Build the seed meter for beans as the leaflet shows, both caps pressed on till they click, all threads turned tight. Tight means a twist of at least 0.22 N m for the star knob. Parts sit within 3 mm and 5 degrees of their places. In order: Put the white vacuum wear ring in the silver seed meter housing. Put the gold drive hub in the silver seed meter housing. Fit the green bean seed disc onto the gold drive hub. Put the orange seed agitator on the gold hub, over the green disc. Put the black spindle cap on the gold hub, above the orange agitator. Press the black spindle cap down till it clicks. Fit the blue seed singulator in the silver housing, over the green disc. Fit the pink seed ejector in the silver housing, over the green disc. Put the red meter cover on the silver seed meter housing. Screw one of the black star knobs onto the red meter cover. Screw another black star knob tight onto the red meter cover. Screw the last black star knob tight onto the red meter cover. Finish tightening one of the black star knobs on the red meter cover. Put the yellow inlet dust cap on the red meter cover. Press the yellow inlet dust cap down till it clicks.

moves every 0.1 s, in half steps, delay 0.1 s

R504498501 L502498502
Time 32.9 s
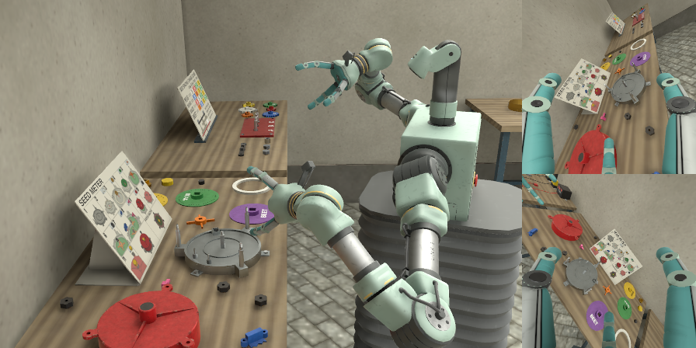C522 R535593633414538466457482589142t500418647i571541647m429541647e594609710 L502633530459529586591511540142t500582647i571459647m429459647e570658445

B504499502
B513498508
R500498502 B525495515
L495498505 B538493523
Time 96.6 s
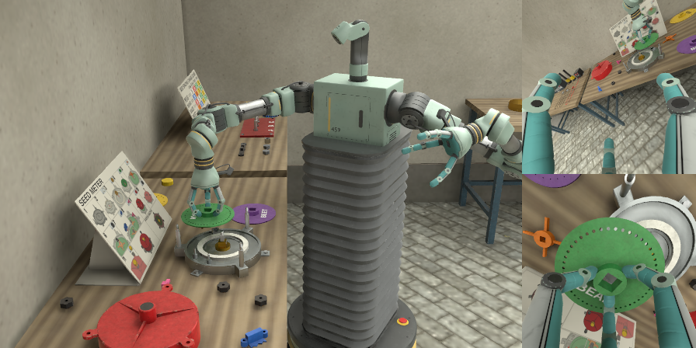C522 R455686624500600500505500400041t500473646i525515646m476514646e455630695 L608633597408529474476511597142t500582647i571459647m429459647e703658650

R568496411
R546496442
hold
hold
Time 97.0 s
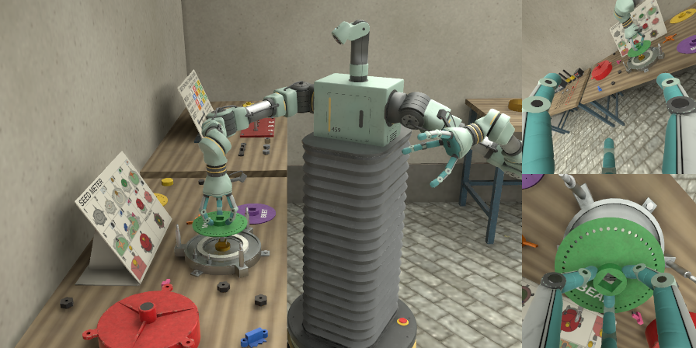C522 R464686612500600500505500400041t500473646i525515646m476514646e463630683 L608633597408529474476511597142t500582647i571459647m429459647e703658650

hold
hold
hold
hold
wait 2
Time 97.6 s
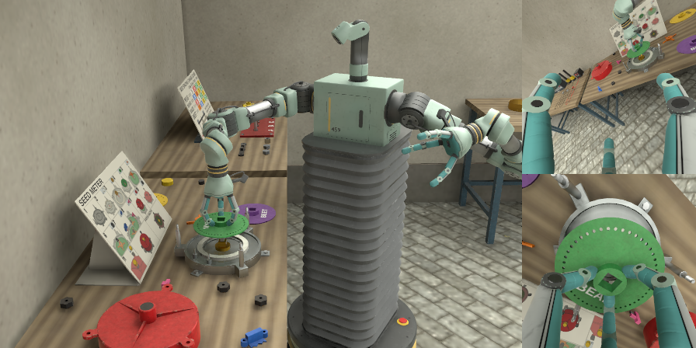C522 R464686612500600500505500400041t500473646i525515646m476514646e463630683 L608633597408529474476511597142t500582647i571459647m429459647e703658650

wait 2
R499526506500498498500
R501552506t500531484
R501570506
R501570504
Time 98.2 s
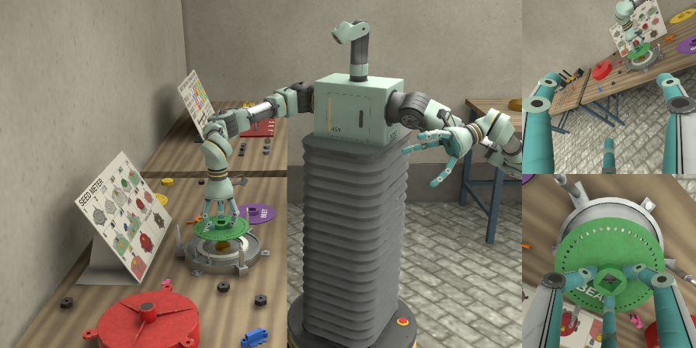C522 R464691612501600500505500400041t500473646i525515646m476514646e464633683 L608633597408529474476511597142t500582647i571459647m429459647e703658650

R499556504498498500500
R499544504
R499534504
R499528504
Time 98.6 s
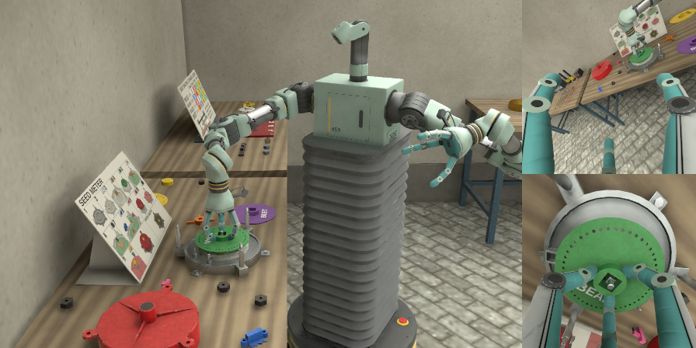C522 R464700612501600500506500400041t500473646i525515646m476514646e464639683 L608633597408529474476511597142t500582647i571459647m429459647e703658650

R500524502
R502520502
R502514502
hold
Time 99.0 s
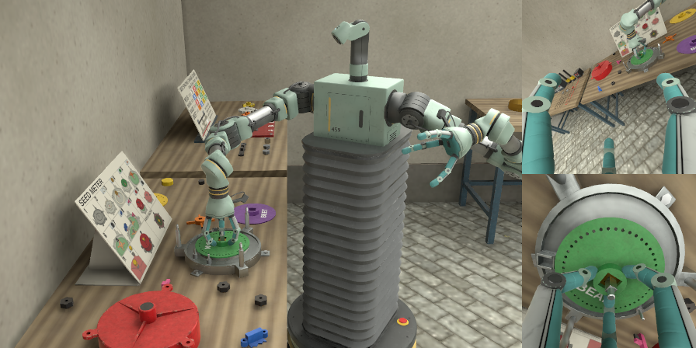C522 R464703612501600499506499400041t500473646i525515646m476514646e465641683 L608633597408529474476511597142t500582647i571459647m429459647e703658650

R499502504
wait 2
Rt500516494i479486490m521488490
Rt500501500i499500500m501500500
Rt500499500i501501500m499501500
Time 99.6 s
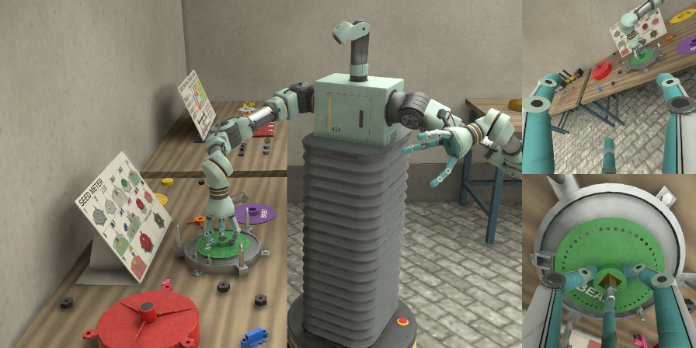C522 R464703612501600499506499400044t500472646i527516647m474516646e465641683 L608633597408529474476511597142t500582647i571459647m429459647e703658650

Rt500498500i502501500m498501500
Rt500496500i502501500m497501500
Rt500491500i506503500m493503500
Rt500489500i508504500m492505500
Rt500489500i509504500m491505500
Rt500492501i507504501m493504501
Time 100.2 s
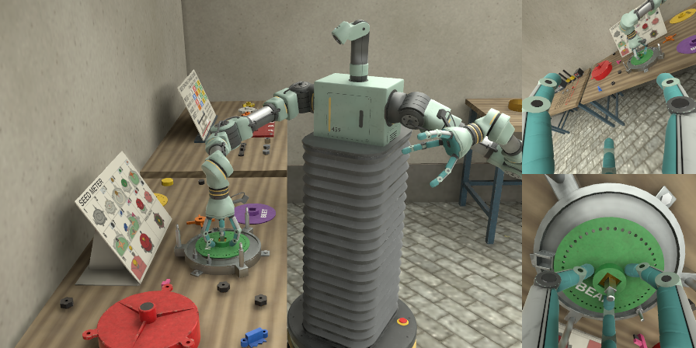C522 R464703612501600499506499400058t500463646i532519646m468518646e465641683 L608633597408529474476511597142t500582647i571459647m429459647e703658650

Rt500495501i505503501m494503501
R499494504t500501500i497498500m503498500
R499482504t500512498i484491496m515491497
R499458504t500523494i472484490m528484490
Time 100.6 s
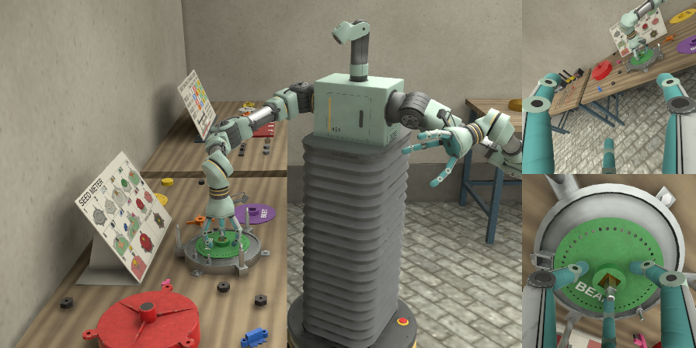C522 R464703612501600499506499400058t500462646i532518646m469518646e465641683 L608633597408529474476511597142t500582647i571459647m429459647e703658650

R499426504t500526491i470483486m529483486
R499406504502500500500t500491502i509506502m491506502
R499398506t500488503i511507503m489508503
R501416504t500487503i513508503m488509503
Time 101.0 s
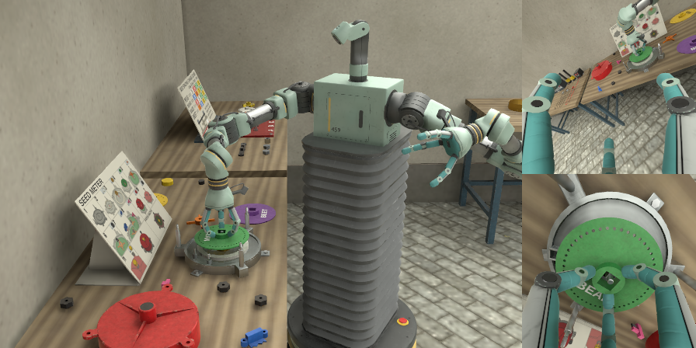C522 R464692612501600500506500400054t500464646i530517646m470517646e464634683 L608633597408529474476511597142t500582647i571459647m429459647e703658650

R501444504t500495501i506504501m494504501
Rt500501500i501500500m499500500
Ri498499500m502498500
hold
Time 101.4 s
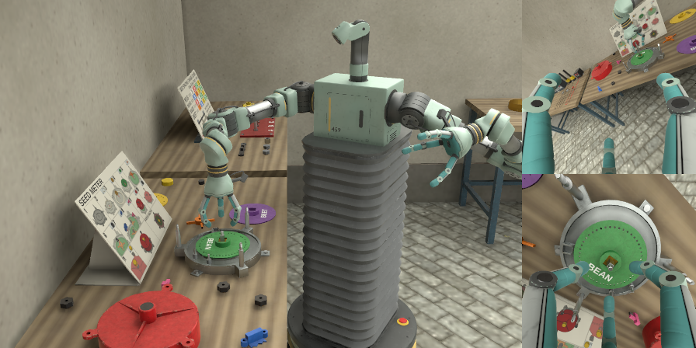C522 R464685612500600500506500400065t500460647i536520647m465520647e463630683 L608633597408529474476511597142t500582647i571459647m429459647e703658650

Ri498499500
hold
R498498508495494503500t500499500i501501500m499501500
R494502519486480509500
R487506534478462518500
R480510551468444526500
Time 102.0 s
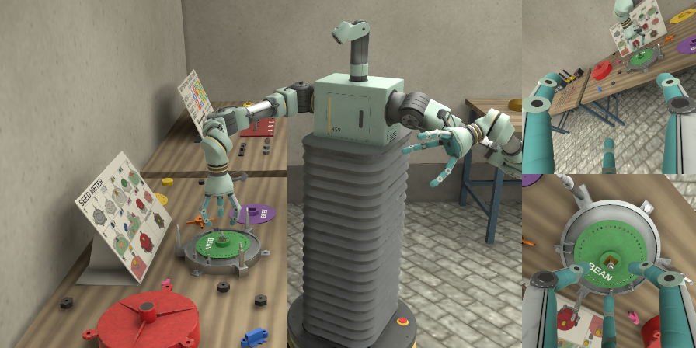C522 R464685613498600497511497401065t500460647i535520647m465520647e460631687 L608633597408529474476511597142t500582647i571459647m429459647e703658650

R478512561464432536500
R477512567463426542500t500499500
R477514567468426551500
R479514567471428555500
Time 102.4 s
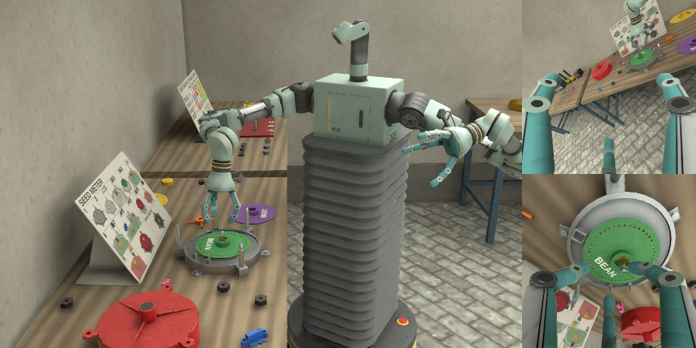C522 R460687621485596477545486412065t500459647i535521647m465520647e451638705 L608633597408529474476511597142t500582647i571459647m429459647e703658650

R479514565476430562500
R479514565479432567500
R477514565484436570500
R477514565489440575500
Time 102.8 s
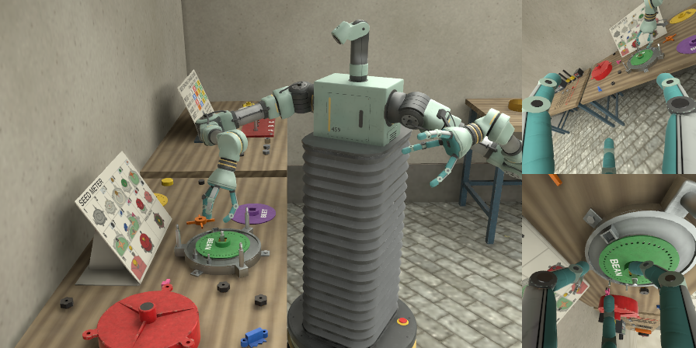C522 R456690630468584456576496435066t500459647i535521647m465520647e448645722 L608633597408529474476511597142t500582647i571459647m429459647e703658650

R475514566502442574500
R475516566517440569500
R473512566536440556500
R471514564554440539500
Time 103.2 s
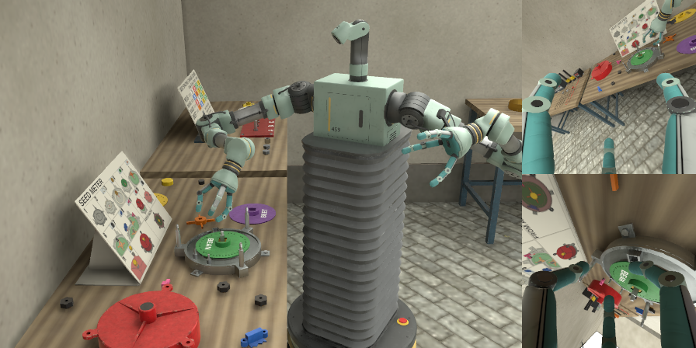C522 R452692639455570445588527462066t500459647i535521647m465520647e446647735 L608633597408529474476511597142t500582647i571459647m429459647e703658650

R470510561567442523500
R470510559573442512500
R470508557575438502500
R472510558572436496500
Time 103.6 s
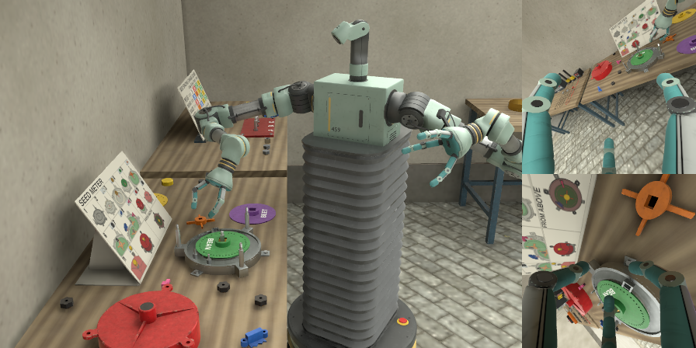C522 R447694648459580457589546502066t500459647i535521647m465520647e444639739 L608633597408529474476511597142t500582647i571459647m429459647e703658650

R470508557569432489500
R470510557564428484500
R470508557559424479500
R470510557554422474500
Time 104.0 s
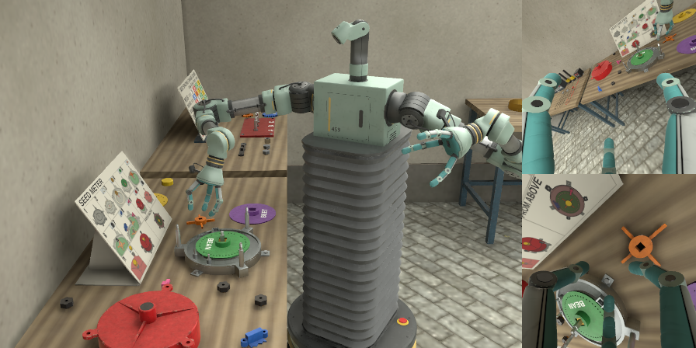C522 R443697657475594477582533547066t500459647i535521647m465520647e444634739 L608633597408529474476511597142t500582647i571459647m429459647e703658650

R473510554547426470500
R476508548538434471500
R483506535525450474500
R491502523515468485500
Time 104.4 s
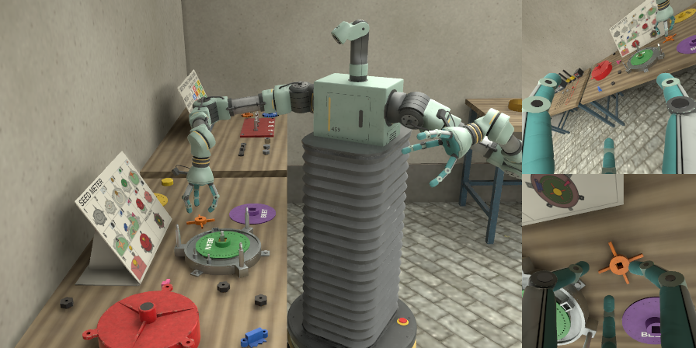C522 R440699666495600496561507579066t500459647i535521647m465520647e443633738 L608633597408529474476511597142t500582647i571459647m429459647e703658650

hold
hold
hold
hold
